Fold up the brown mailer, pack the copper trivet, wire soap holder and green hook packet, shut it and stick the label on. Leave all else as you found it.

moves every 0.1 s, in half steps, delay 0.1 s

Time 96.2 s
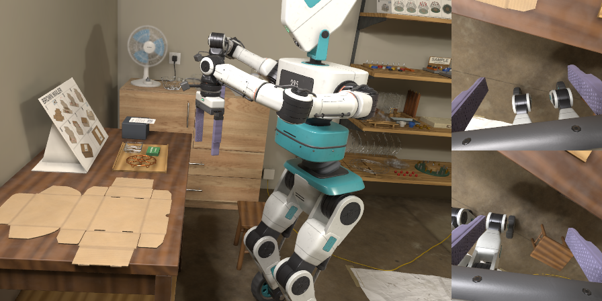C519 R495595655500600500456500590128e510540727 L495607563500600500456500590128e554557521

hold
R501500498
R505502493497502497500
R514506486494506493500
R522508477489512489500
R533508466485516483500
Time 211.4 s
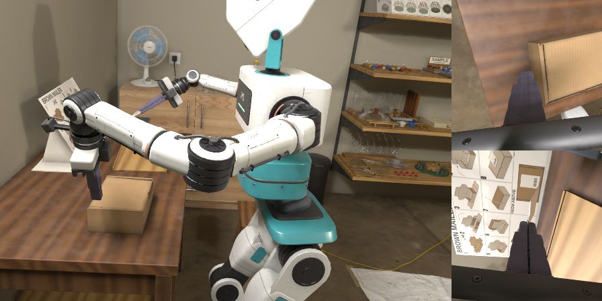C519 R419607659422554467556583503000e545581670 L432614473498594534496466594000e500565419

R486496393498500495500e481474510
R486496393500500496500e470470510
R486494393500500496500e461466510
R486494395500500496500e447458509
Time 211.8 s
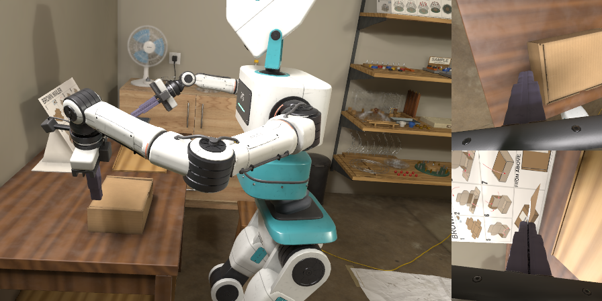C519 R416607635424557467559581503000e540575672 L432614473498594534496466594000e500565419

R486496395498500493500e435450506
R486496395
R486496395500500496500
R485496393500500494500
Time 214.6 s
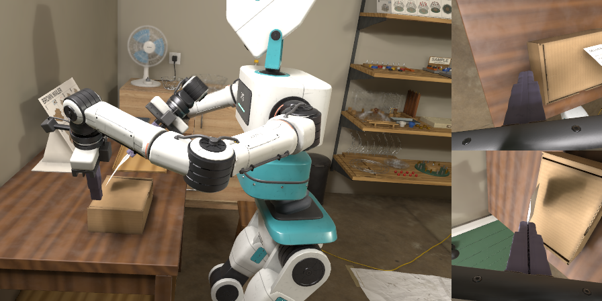C519 R441603519436570467573568504000e464592604 L432614473498594534496466594000e500565419

R501528498e521540502 L500500506498500499500
R515526500e524544494 L497504540494500500500
R525524501e525546491 L492508579490500498500
R529528503e532548491 L490508595487500499500
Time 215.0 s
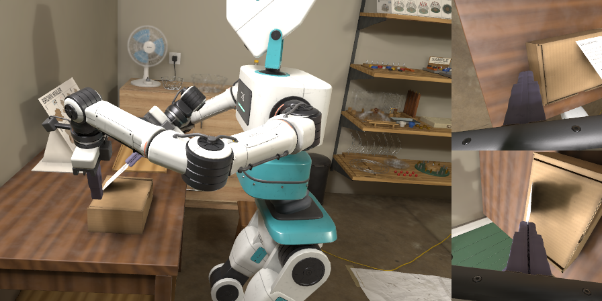C519 R441610519436570467573568504000e469600605 L432615476499595533496467594000e498564420

R527534502e536550495 L490508595487500499500
R523538501501500503500e539550500 L491508593489500500500
R519542501500500504500e541548505 L489508593488500502500
R513544501499500508500e547546512 L490508595488498502500
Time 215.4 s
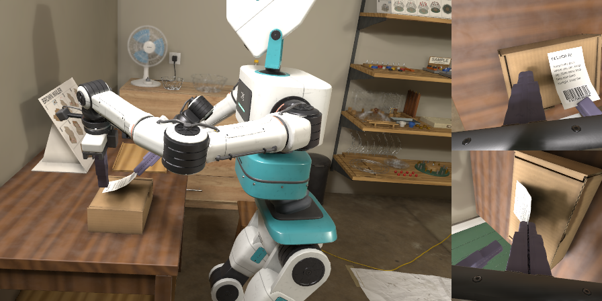C519 R446617520436569467573569504000e477610604 L429617497500597523496477597000e487563434

R508540501500500511500e545540516 L492514591489498500500
R504524500499500508500e529524509 L498536570491500501500
Re511508504 L504558545494500500500
L505552519
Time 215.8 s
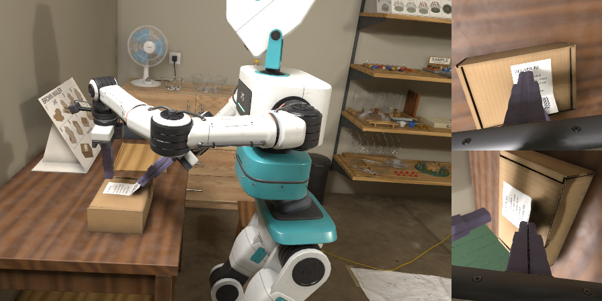C519 R449625520431565467568574503000e485618606 L428621516500599515495485599000e478562451

L502534505
L500522500
R500504500501500498512 L500520500
hold
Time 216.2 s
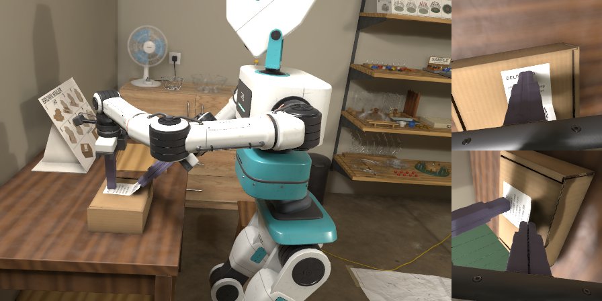C519 R449625520431564467567574503000e486619607 L428629519500599514495486599000e478566453

L500514500
hold
hold
hold
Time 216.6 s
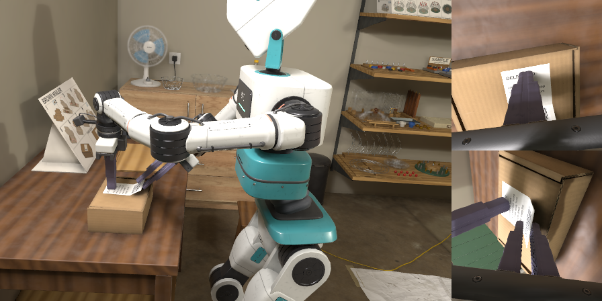C519 R449626520431565467568574504012e486619607 L428629519499599514495486599000e478566453

R500498500
R511492500e509510488
R523484501e524522477
R538478502e536532463
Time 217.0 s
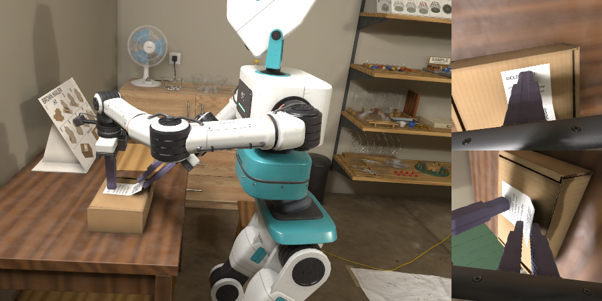C519 R450625520431565467568573504012e486619606 L428629519499599514495486599000e478566453

R541474505501500498503e541534456 L500512500
R522476526501496486500e530522467 L504496500
R502480544504492474506e485490500 L511482500
R495482545505492472500e420434550 L525482501
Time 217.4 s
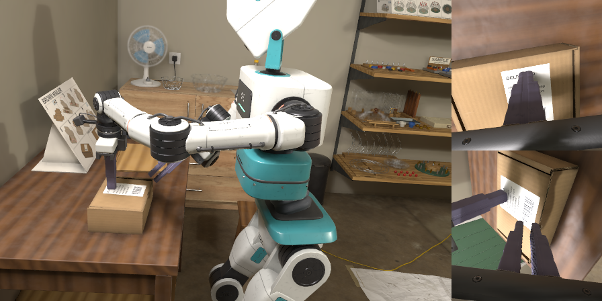C519 R457619522435568466571570505012e494626599 L429629519499599514495486599000e478566453

R494484543505496476500e418426560 L538492502
R492488542504496478503e453448548 L542500502
R493488545504494474500e467456545 L530508501
R492482553506492470503e470452548 L513516501
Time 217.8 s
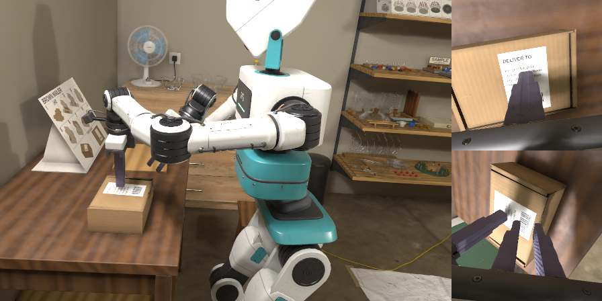C519 R456616532451580466583555511021e481614609 L436627519499599514495486599000e479565449

R492480557505492465500e476450551 L504520500
R492480557505492465503e480452550 L503520499
R492480557505492465500e485452548 L502514501
R492482557505492465503e488452547
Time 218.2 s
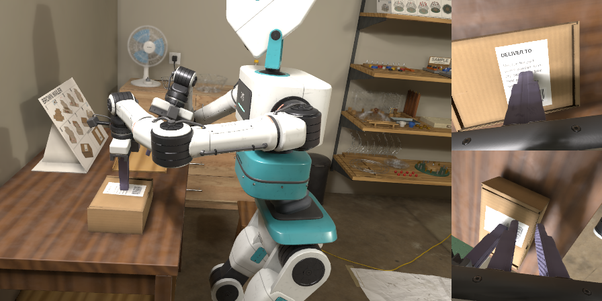C519 R454611544474591467593533518027e475603620 L438630520499599514495486599000e480567448

R492482557505490465500e490448546 L504498500
R492480557504490467500e492448542 L511482500
R496486537504494478500e495464528 L532480502
R499494513 L555490502
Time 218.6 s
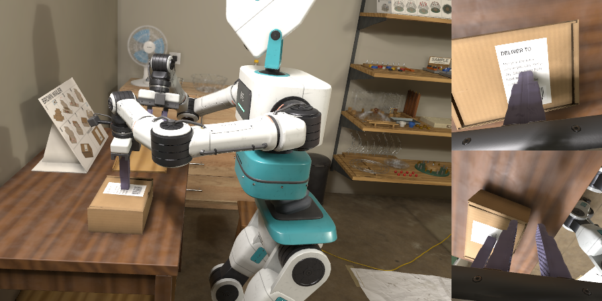C519 R452607557501595469597507525030e473592630 L439628520500599514495486599000e480566447

L547506501
R500502500 L520516499
L504520501
L502520501
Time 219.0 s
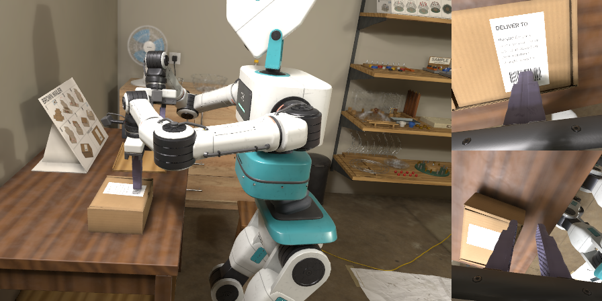C519 R452606559504595471596504526030e472590631 L447629520499599514495486599000e482566444

L502514501
hold
hold
hold
L503482499
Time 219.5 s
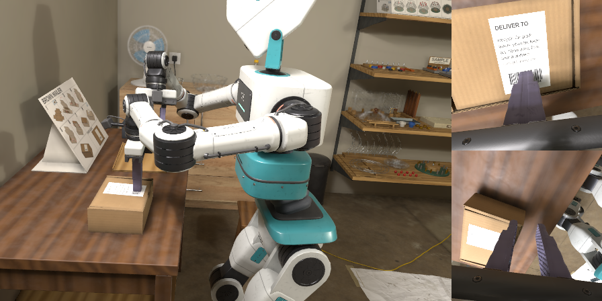C519 R452606559504596471596504526030e473590631 L447630520499599514495486599000e482567444

L500454494500500500510
L498440462
L501442427501500498520
L499446409
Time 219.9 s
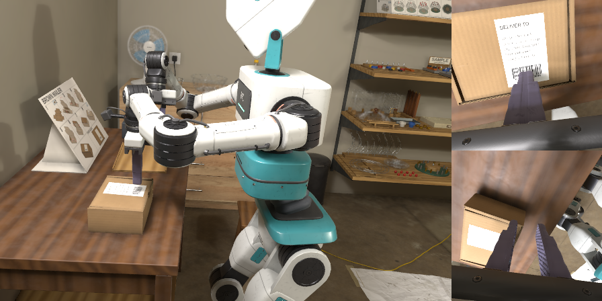C519 R452606559504595471596504526030e473590631 L447622517499599514495486599000e483563441

L498448409500502500511
L499448411
L501448412498500499510
L499446411
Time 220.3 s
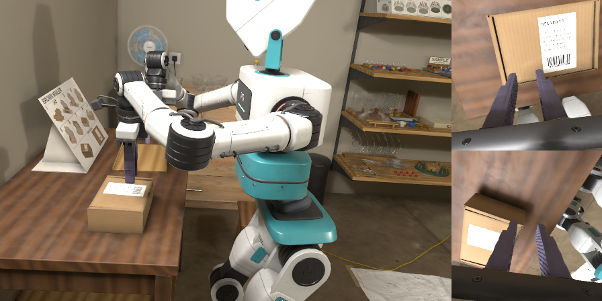C519 R452606559504595471596504526030e473590631 L447610497499599514496486599030e491559427

L498452418
L499470448
hold
hold
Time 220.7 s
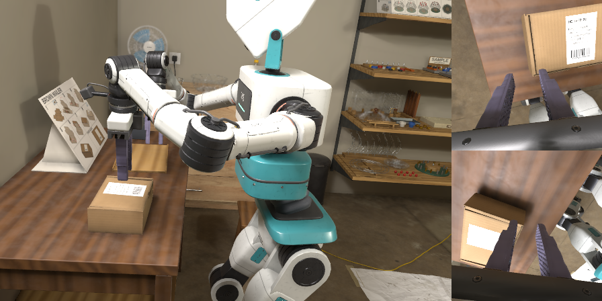C519 R452606559504595471596504526030e473590631 L447600480499599514495486599040e499555420

hold
hold
hold
hold
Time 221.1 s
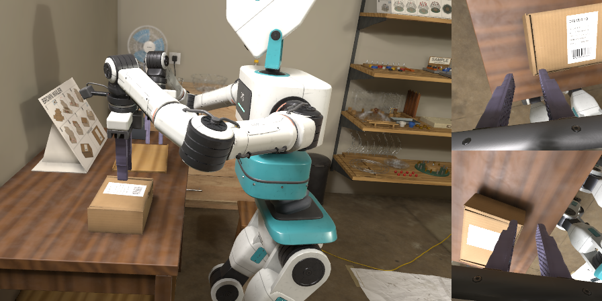C519 R452606559504596471596504526030e473590631 L447600480499599514495486599040e498555420

hold
hold
hold
hold
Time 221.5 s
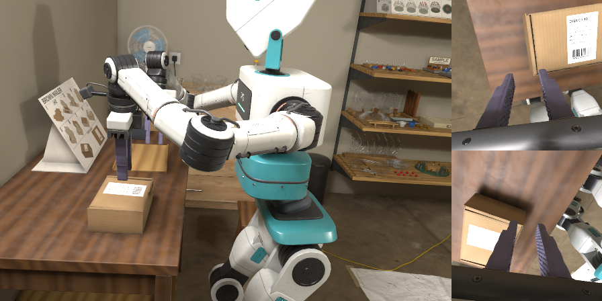C519 R452606559504596471596504526030e473590631 L447600480499599514495486599040e498555420

hold
hold
hold
hold
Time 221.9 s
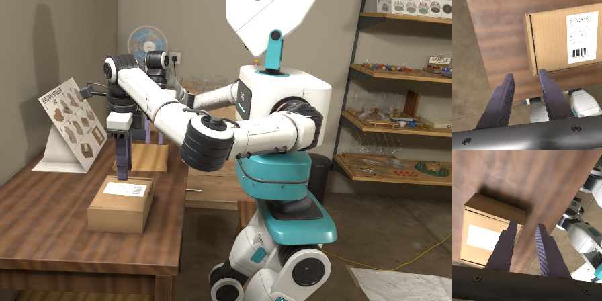C519 R452606559504596471596504526030e473590631 L447600480499599514495486599040e498555420

done
